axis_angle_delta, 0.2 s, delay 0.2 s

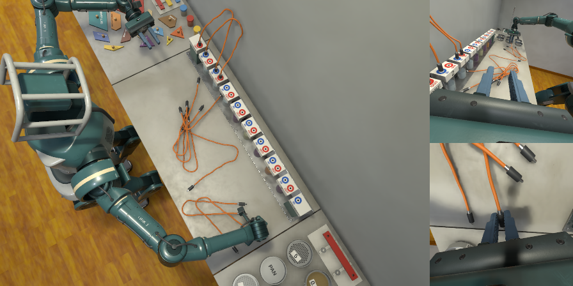R 434 -596 69, -1 2 -100, 95 31 0, 13. L 440 236 255, 13 -97 -18, -99 -13 -1, 30. Base. Camera 249 -540 1429, 17 23 -96, 88 -48 4

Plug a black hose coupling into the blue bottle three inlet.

right position: 0.9 5.0 9.7; rotation: 0.71 0.10 -0.70 12.3; gripper: 0.0
left position: 0.0 0.0 0.0
base: 0.0 0.0 0.0
